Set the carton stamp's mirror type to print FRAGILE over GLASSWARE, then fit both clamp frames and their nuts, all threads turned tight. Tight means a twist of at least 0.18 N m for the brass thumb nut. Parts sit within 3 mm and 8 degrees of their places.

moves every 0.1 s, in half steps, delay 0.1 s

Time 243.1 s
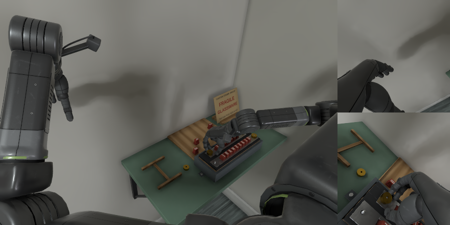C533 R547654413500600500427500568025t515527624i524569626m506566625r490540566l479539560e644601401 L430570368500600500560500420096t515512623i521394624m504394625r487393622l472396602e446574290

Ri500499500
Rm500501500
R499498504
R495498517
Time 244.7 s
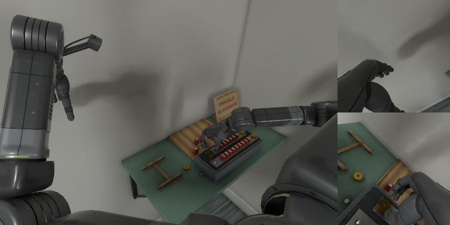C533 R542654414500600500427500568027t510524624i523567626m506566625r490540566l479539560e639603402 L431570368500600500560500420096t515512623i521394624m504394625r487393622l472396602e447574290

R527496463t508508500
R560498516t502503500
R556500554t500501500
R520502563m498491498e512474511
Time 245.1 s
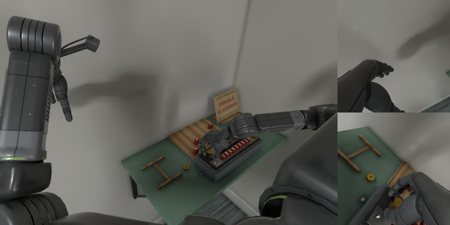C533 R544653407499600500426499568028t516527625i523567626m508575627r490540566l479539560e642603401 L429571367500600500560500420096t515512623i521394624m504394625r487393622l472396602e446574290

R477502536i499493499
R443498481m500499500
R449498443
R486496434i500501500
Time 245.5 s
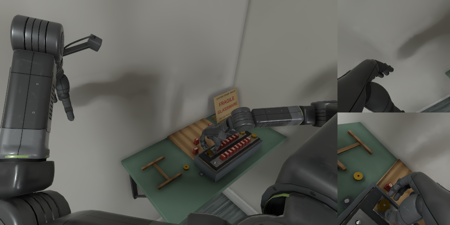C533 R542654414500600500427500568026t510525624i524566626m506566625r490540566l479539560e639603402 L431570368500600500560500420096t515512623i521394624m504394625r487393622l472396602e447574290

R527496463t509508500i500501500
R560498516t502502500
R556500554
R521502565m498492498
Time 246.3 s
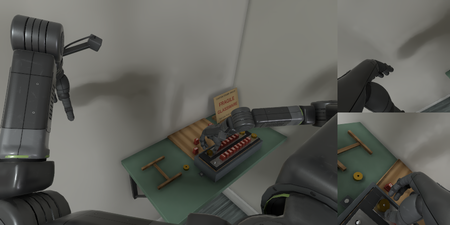C533 R542654414500600500427500568027t510524625i523567626m506566625r490540566l479539560e639602402 L431570368500600500560500420096t515512623i521394624m504394625r487393622l472396602e447574290

R527496463t509508499
R561500514t502503500
R556500554t500501500m500498500
R520502563m498491498
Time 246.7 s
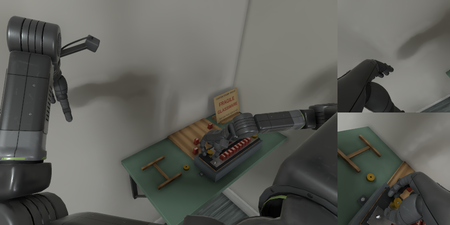C533 R544653407499600500426499568028t516528624i524566626m508574627r490540566l479539560e642603401 L429571367500600500560500420096t515512623i521394624m504394625r487393622l472396602e446574290

R477502536
R443498481m500499500
R451496444e448528502
R486496434
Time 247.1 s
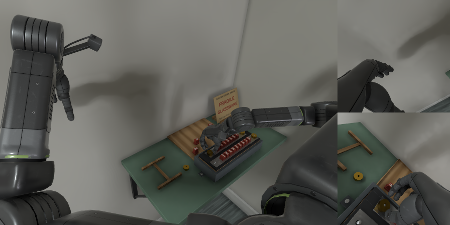C533 R542654414500600500427500568026t509525625i524567626m506566625r490540566l479539560e639603402 L431570368500600500560500420096t515512623i521394624m504394625r487393622l472396602e447574290

R526496458t512507500
R560500516t503503500
R556500554t501500500
R521502565t499500500m498491498
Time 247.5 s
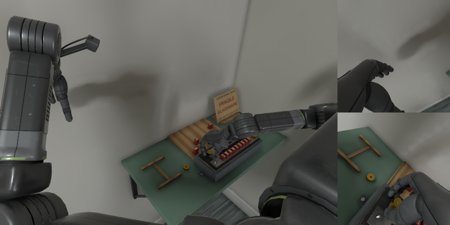C533 R544653407499600500426499567028t516528625i524566626m508574627r490540566l479539560e642603401 L429571367500600500560500420096t515512623i521394624m504394625r487393622l472396602e446574290

R481502543m499493498
R445498483m500499499
R448498444
R486496434e486516495
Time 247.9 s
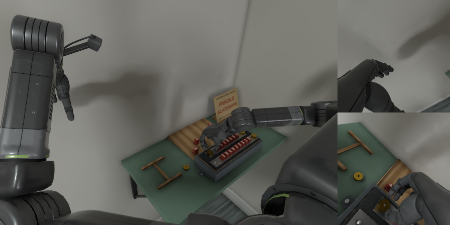C533 R542654414500600500427500568026t509525625i524567626m506565625r490540566l479539560e639603402 L431570368500600500560500420096t515512623i521394624m504394625r487393622l472396602e447574290

R524494454t514507500
R560498516t504503500
R558502547499494499500m499497500
R525502543499480499500t499499500m498491498
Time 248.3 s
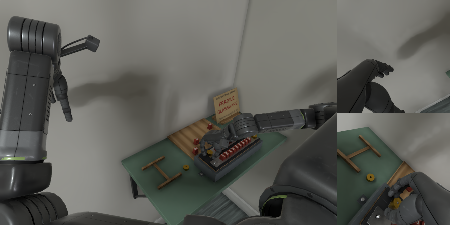C533 R544653407499600500426499568028t516528624i524566626m508574627r490540566l479539560e642602401 L429571367500600500560500420096t515512623i521394624m504394625r487393622l472396602e446574290

R496500527501470499500m499492498
R479498496500464500500i498493498m500498499
R480498481500456500500i499495499m500501501
R488498483500440500500i500498500m500502501e499462521
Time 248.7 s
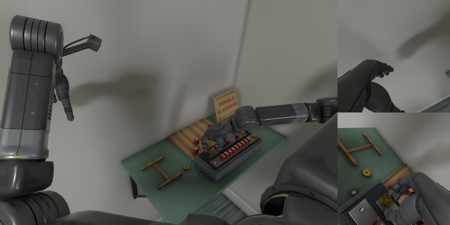C533 R545654412500600500415500552024t515527625i524567626m506565625r490540566l479539560e645598403 L430570368500600500560500420096t515512623i521394624m504394625r487393622l472396602e447574290

R498498493500428500500i500499500
R503496503499440501500i500501500
R503496503499466501500
hold
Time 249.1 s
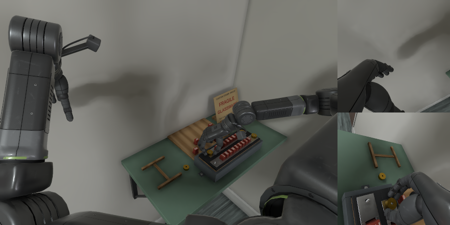C533 R544654410501600500401501510024t515527624i523565625m506567626r490540566l479539560e644591407 L430570368500600500560500420096t515512623i521394624m504394625r487393622l472396602e447574290

Ri500501500
hold
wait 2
Rt500506500i500496500m500494500
hold
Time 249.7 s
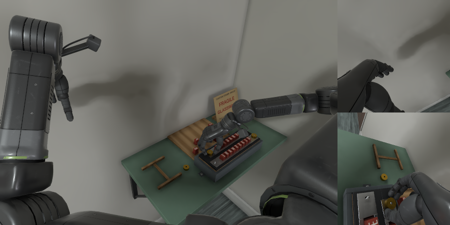C533 R544654411500600500400500505025t515526624i523566625m506567626r490540566l479539560e644590407 L430570368500600500560500420096t515512623i521394624m504394625r487393622l472396602e447574290

Rt500501500i500496500m500494500
R499498499501504501500i500495500m500499499
R499498499501512501500t501513497i499496499m500494497r500500499l500501499
R501498499500522500500t502525492i499492497m500490495r500500497l501500497
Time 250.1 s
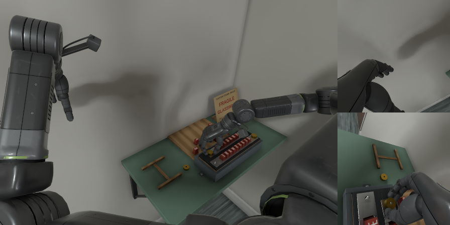C533 R543654411500600500400500506021t515527625i524563626m506563626r490540566l479539560e644590407 L430570368500600500560500420096t515512623i521394624m504394625r487393622l472396602e447574290

R501498499500534500500t504534487i498488495m500486494
R501498499500542500500t504529489i499489496m499487495r500500497l501501497
R500498500500548500500t504522493i499493498m499489496r500500497l501500497
R500498500500550500500m499488495r500500497
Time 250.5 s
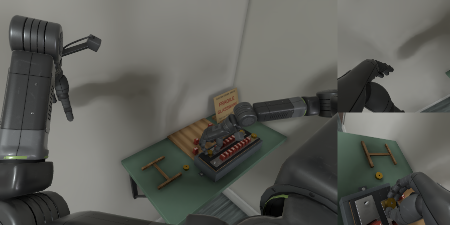C533 R544654411500600500404500528016t514531624i524561625m507563626r490540563l479539557e645593405 L430570368500600500560500420096t515512623i521394624m504394625r487393622l472396602e446574290

R501498501501550499500t505524491i498492497m499486493r500500497l500500498
R503498500501550499500t506527490i498491497m499483493r500500497l500500498
R503498500500550500500t508529488i498490496m499482492l500500498
R503498500500550500500r500501497l500501498
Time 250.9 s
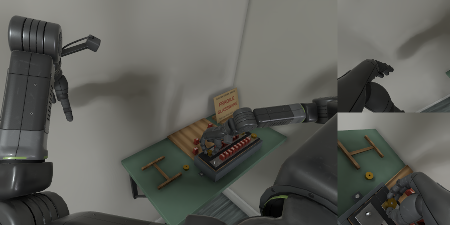C533 R543654411500600500420500560016t512531624i524560625m506564626r490540560l479539554e642599403 L430570368500600500560500420096t515512623i521394624m504394625r487393622l472396602e446574290

R503498500500550500500e469526495
R503498500501548499500t511528489i497490496
R503498500501548499500
R503498500500546500500t513528489i497489496m499481491r499501499l500501499
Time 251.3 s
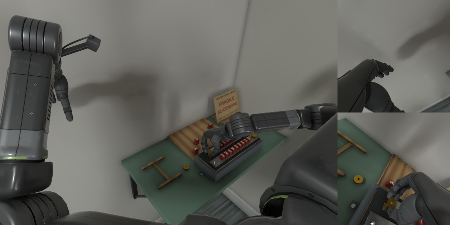C533 R543654411500600500446500584015t510532624i525560625m507564626r490541557l479540552e636605402 L430570368500600500560500420096t515512623i521394624m504394625r487393622l472396602e447574290

R503498500500530500500
hold
Rt515528488i496490496r500502499
R506498500500502500500
